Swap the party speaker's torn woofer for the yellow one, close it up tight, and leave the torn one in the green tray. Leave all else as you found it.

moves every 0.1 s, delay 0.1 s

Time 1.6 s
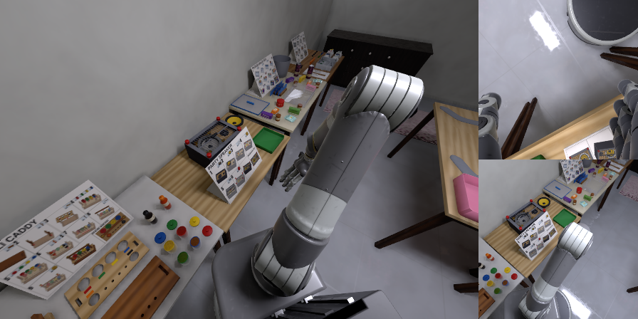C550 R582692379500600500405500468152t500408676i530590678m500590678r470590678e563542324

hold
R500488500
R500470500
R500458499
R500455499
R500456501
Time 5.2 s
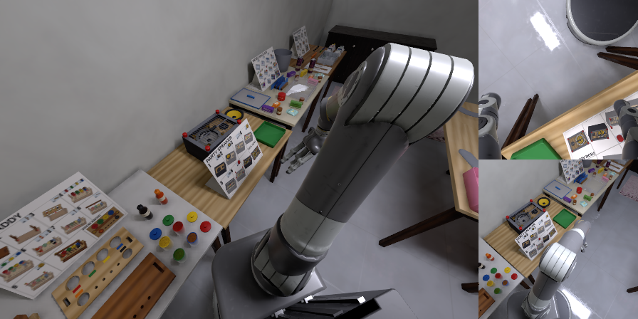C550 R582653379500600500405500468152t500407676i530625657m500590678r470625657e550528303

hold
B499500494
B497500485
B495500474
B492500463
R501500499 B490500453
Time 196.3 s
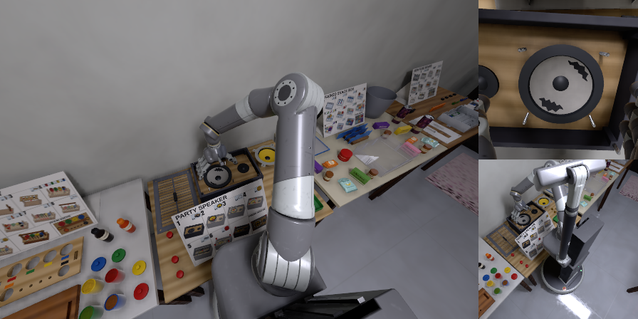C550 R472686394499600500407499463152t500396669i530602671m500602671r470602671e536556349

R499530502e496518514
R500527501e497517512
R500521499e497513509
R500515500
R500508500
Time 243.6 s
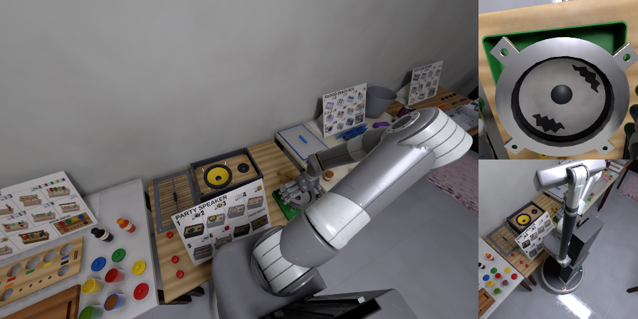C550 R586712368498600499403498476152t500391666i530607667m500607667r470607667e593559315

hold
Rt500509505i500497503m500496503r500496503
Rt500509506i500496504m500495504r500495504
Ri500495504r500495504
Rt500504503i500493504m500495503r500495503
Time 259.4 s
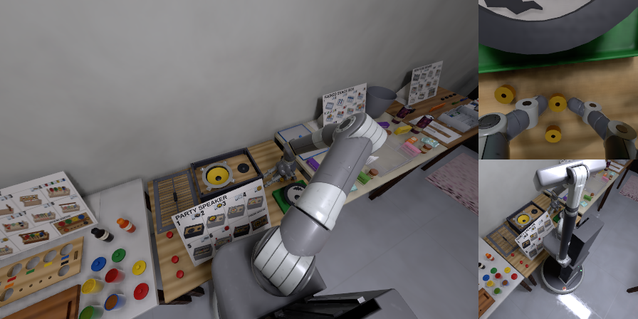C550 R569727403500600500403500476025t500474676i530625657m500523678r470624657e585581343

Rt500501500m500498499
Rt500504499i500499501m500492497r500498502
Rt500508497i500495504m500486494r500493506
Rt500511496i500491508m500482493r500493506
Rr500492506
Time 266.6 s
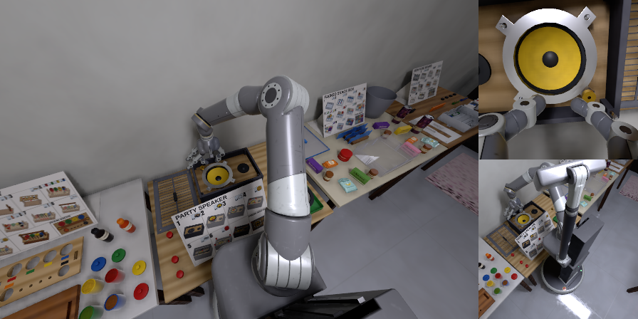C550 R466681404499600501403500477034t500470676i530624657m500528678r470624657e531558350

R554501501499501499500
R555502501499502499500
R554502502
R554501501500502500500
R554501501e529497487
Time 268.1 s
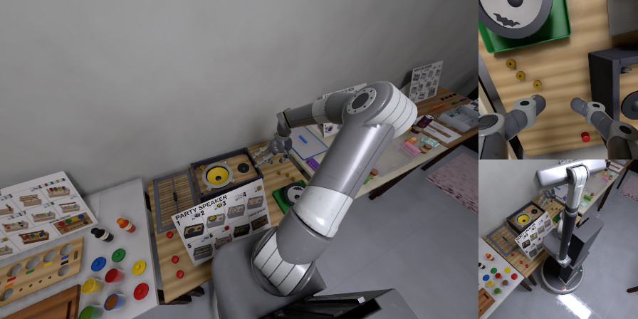C550 R556684405500600500401500486034t500470676i530624657m500528678r470624657e575554329

R550519501500502499500
R545527501
R539535502
R530542502501501500500e519530509
R520546500e516531511
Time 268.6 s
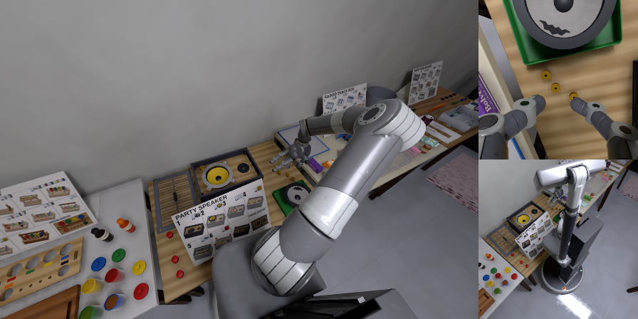C550 R582697405500600500401499488034t500470676i530624657m500528678r470624657e587565330

R511544500e510529512
R503538501e505525512
R500526500e502516509
R499511500e500506504
R500502500e499500501
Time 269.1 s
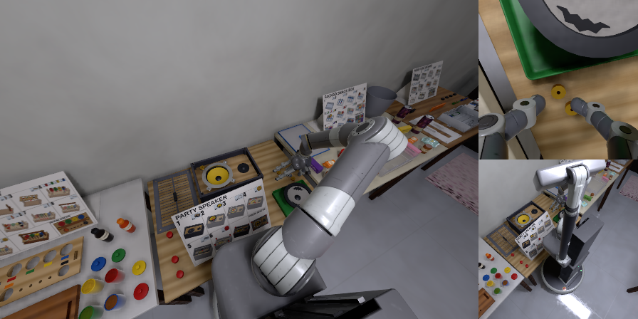C550 R588719405499600500401499489034t500470676i530624657m500528678r470624657e592580336

Re499499500
hold
R499504500
R498512500
R498517500
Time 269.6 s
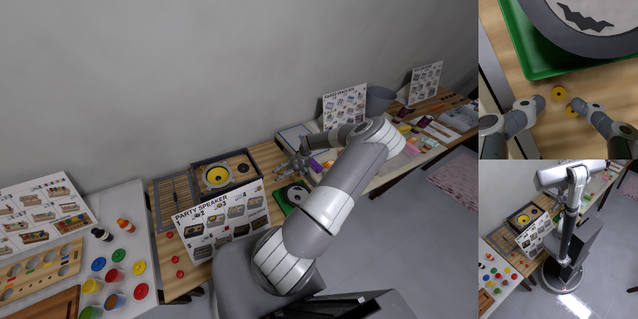C550 R588720406500600501401500489034t500470676i530624657m500528678r470624657e592580336

R499516500
R500511500
R500507499
R500503500
hold
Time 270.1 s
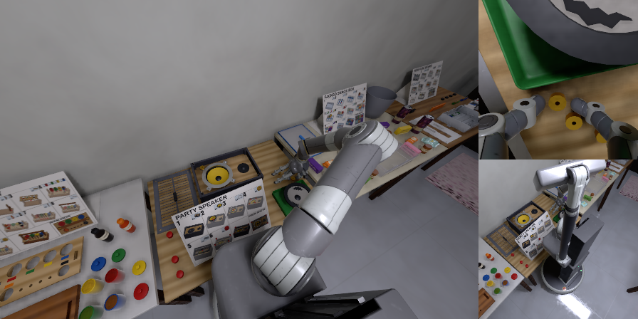C550 R588727405500600500401500489034t500470676i530624657m500528678r470624657e592585339

hold
R500500500t500505500m500495500
hold
Rt500505500m500494500
Rt500505500m500494500
Rt500505500m500494500
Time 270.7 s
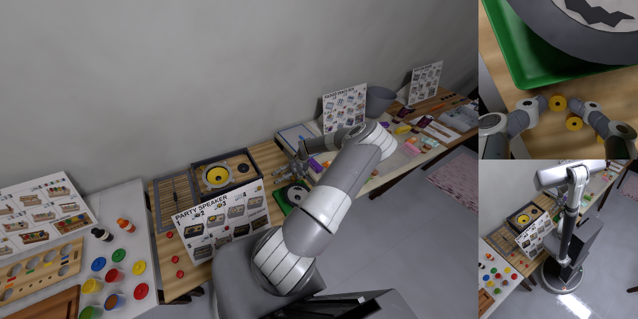C550 R588727406500600501401500489025t500474676i530624657m500523678r470624657e592585339

Rt500501500m500499500
Rt500504498i500498502m500493497r500498502
Rt500508496i500493506m500486494r500495505
Rt500512495i500493506m500482492r500493506
Rt500511496i500492506m500483493r500492506
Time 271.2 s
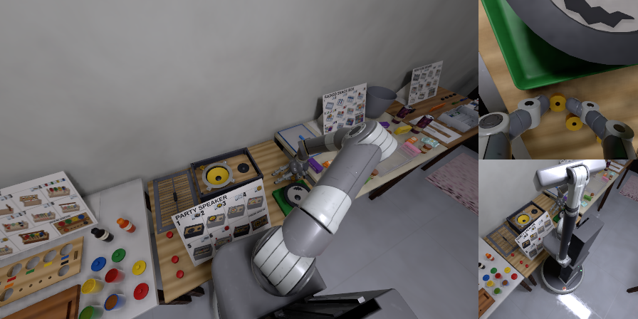C550 R588727405500600500401500489020t500477676i530622659m500520678r470623658e592585339

Ri500492506r500492506
R500498500i500492506r500492506
R500496500i500492505r500492505
R500493500i500492505r500492505
R500489500i500492505r500492505
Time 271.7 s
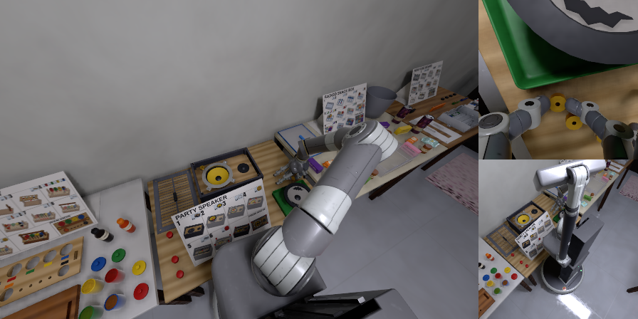C550 R588727406500600501401500489019t500477675i530610669m500519678r470610668e592584339

R500476500i500492505r500492505e500484491
R499462499r500492504e498475487
R496451499e495468484
R492448497e492466483
R483451496r500496501e488466484
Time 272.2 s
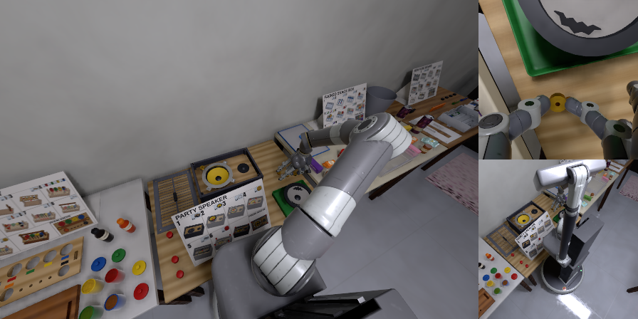C550 R587711405500600501401500489019t500477675i530600675m500519678r470598675e591573333

R473455494e484468486
R463463492e481470489
R456471489e479474492
R451479489499501500500e478478496
R449485488e478482499
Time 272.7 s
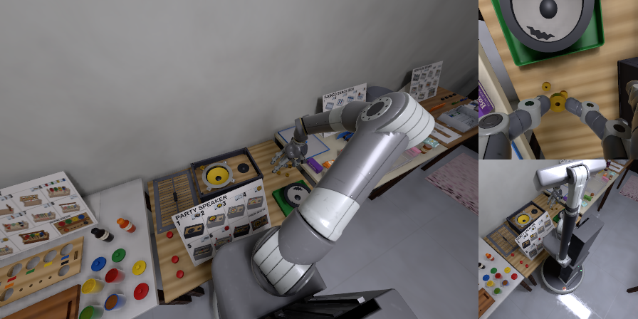C550 R571688401500600501401500489019t500477675i530599675m500519678r470594676e581555326

R447490488e478485501
R447494487e478488503
R447497487e478490505
R447499488e478493507
R446499488e477494508
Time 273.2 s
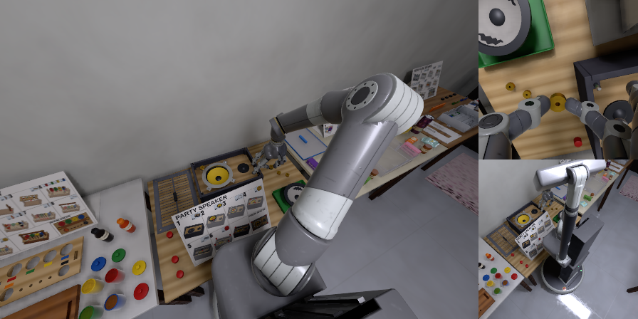C550 R542683395500600501401500490019t500477675i530599675m500519678r470594676e569547327

R446499487e477495508
R447499487e476496508
R448499488500501500500e476497509
R448499488
R451500488
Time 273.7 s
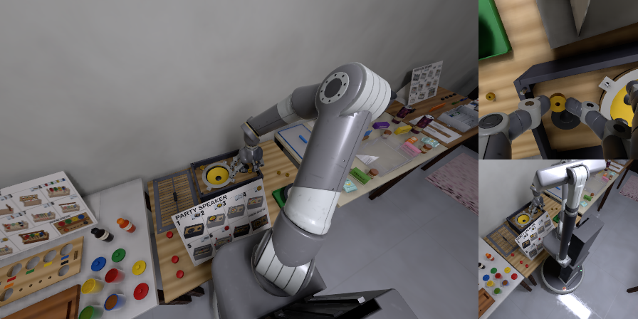C550 R513683388501600501400501491019t500477675i530599675m500519678r470594676e555544331

R459503490500500501500
R469505493
R483504496
hold
hold
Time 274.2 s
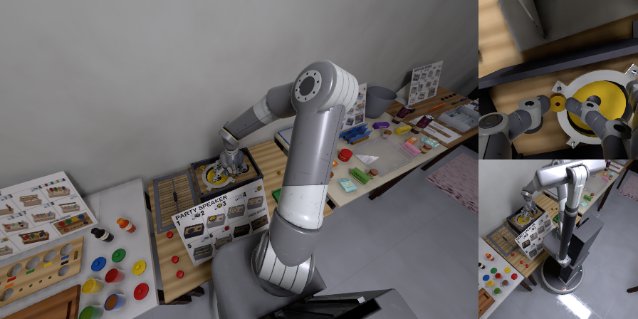C550 R493684383501600501400501491019t500477675i530599675m500519678r470594676e544545336

hold
R500506501
R500512502
R500514501
R500514500
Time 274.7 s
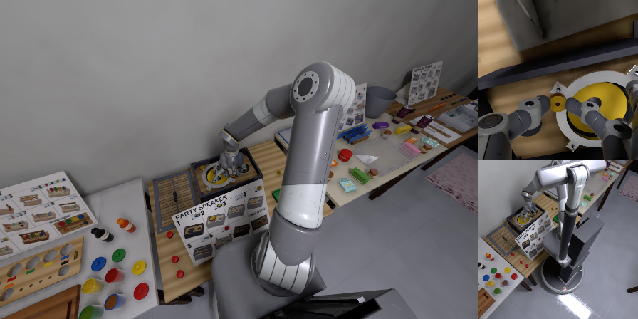C550 R493687384500600500400500491019t500477675i530599675m500519678r470594676e544547338

R500512500
R500508500
R500506500
R500505499
R500503500
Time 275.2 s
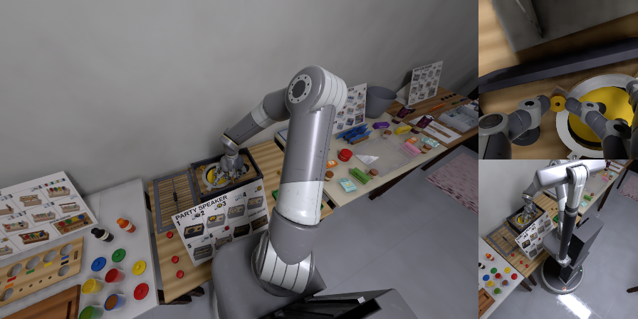C550 R493693384500600500400500491019t500477675i530599675m500519678r470594676e543550341

R500502500
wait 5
Rt500506498m500491497
Rt500500501m500499500
Rt500498500m500501500
Rt500497500m500502500
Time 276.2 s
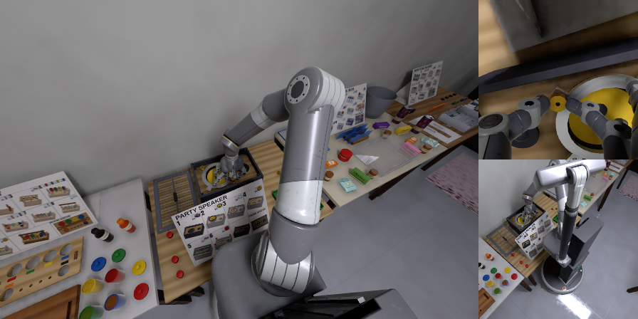C550 R493694384500600501400500491021t500476676i530599675m500520678r470594676e543550342

Rt500496499m500503499
Rt500495500i500507496m500506500r500509496
Rt500497500i500514491r500519490
Rt500498500i500515491r500518490
R501492500i500514490r500516490
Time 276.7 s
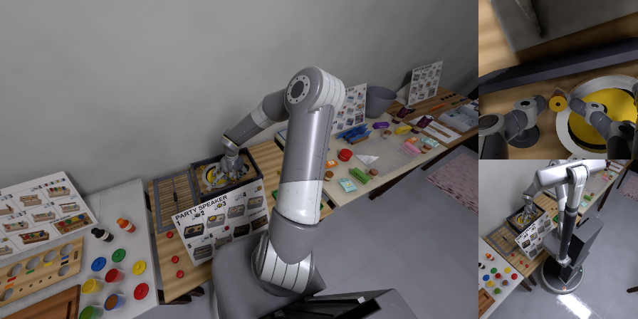C550 R493694384500600501400500491032t500471675i530608670m500526678r470607670e543550342

R502477501499499500500i500512490r500513491
R512470506499497500500i500509492r500510492
R529474513500494500500i500506495r500506495e524492484
R542483519500492500500r500503497
R548490522499491500500
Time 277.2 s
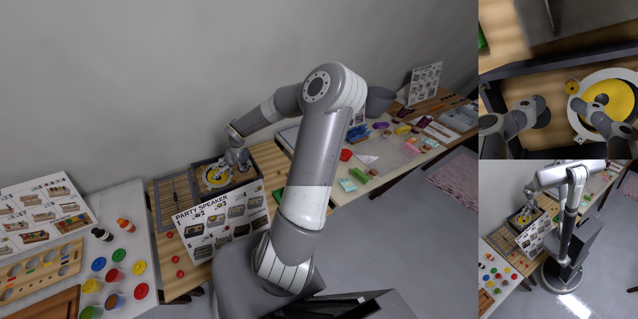C550 R499683387500600500401500486033t500471675i530623658m500527678r470623658e549546336

R548495522499490500500
R548497522500490500500r500504496
R549496522500490500500r500505496
R549496522500490499500
R548498522500491499500i500501499r500503497e523512498
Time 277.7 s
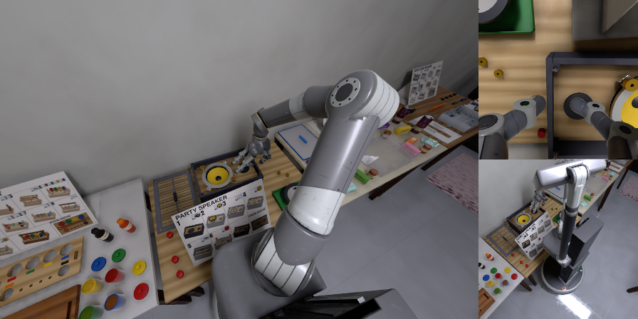C550 R528679400499600500406499465033t500471675i530624657m500527678r470623658e563548332

R547501522500491500500
R548505522501490500500
R547511522501490499500
R543519520500491499500
R538528519500492499500
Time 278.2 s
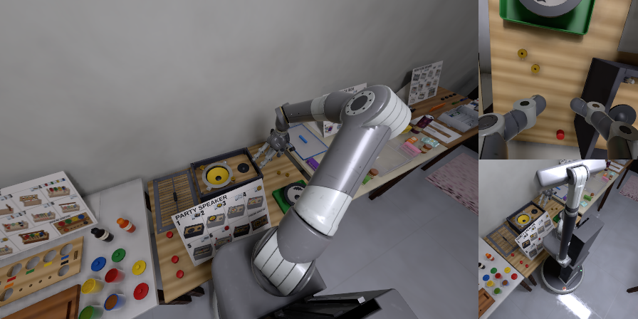C550 R554682412499600500414499448033t500471675i530625656m500527678r470625656e575557332

R531537514501494500500
R521544510501496500500e515532514
R512548506501498499500e510533516
R505550503501499499500
R500545501
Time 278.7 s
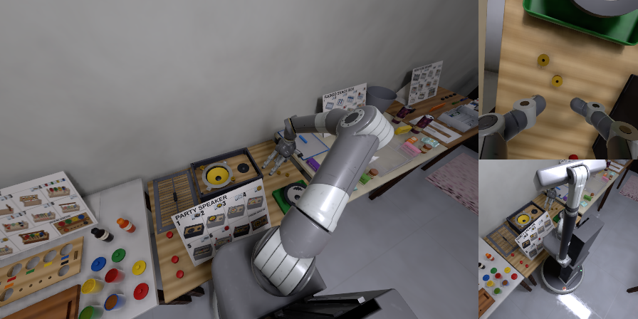C550 R567705417499600499419499441033t500471675i530625656m500527678r470625656e583574340

R499537500
R498526499
R499512499
hold
hold
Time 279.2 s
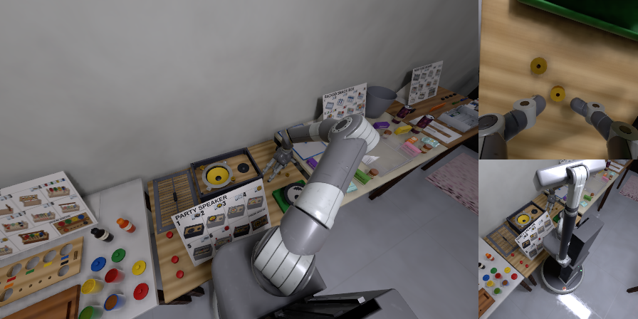C550 R567719417500600500419500441033t500471675i530625656m500527678r470625656e584584346

hold
R500508500
R499516500
R499517500
R499513500
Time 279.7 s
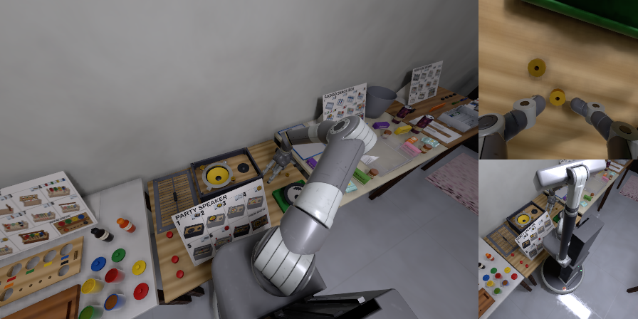C550 R567724417500600500419500441033t500471675i530625656m500527678r470625656e584587347

R500508500
R500505500
R500502500
hold
hold
Rt500504500m500495500
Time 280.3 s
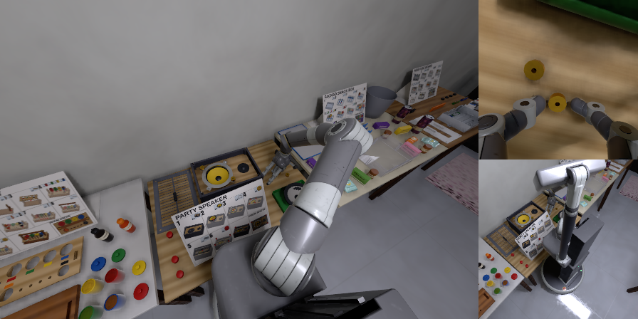C550 R567727417500600500419500441033t500471675i530625656m500527678r470625656e584589348

hold
Rm500495500
Rt500504500m500495500
Rt500504500m500495500
Rm500495500
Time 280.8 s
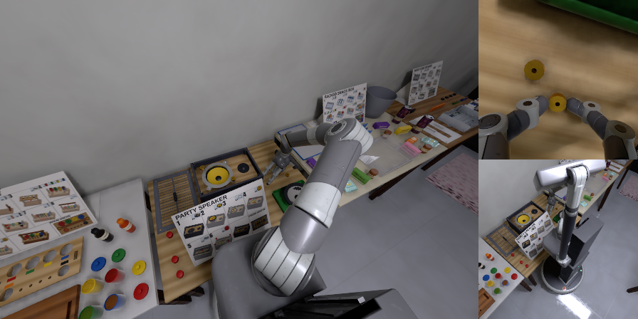C550 R567727417500600500419500441023t500475675i530625656m500521678r470625656e584589348

Rt500501500i500499501m500496499r500499501
Rt500505498i500494505m500490496r500494505
Rt500510496i500493506m500483493r500493506
Rt500511496i500493506r500493506
Rt500511496i500492506m500483493r500492506
Ri500492506r500492506
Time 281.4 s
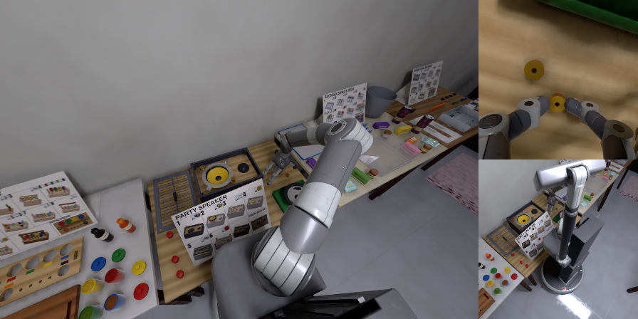C550 R567727417500600500419500441019t500477675i530619662m500519678r470619662e584589348

R500499500i500492506r500492506
R500497500i500492505r500492505
R500495500i500492505r500492505
R500493500i500493504r500492505
R499484500i500493504m500484494r500492504
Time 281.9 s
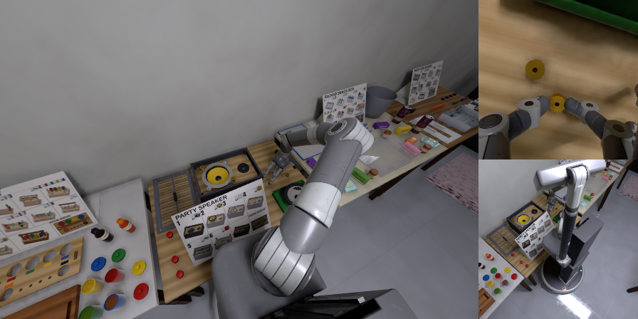C550 R567726417500600500419500441019t500477675i530606671m500518677r470606671e584589348

R499470500e502481490
R500457500i500495502e502473486
R500451499r500496502e499470485
R495450499i500497501e495469485
R488450500i500497501e492470486
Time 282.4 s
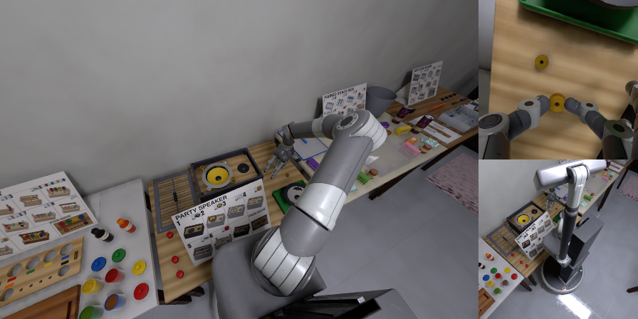C550 R567709417500600500419500441019t500477675i530598675m500518677r470598675e584577342

R479454500e488472490
R469461499499499500500e484476494
R460470499e481481498
R455478499e479485502
R450485499e479490506
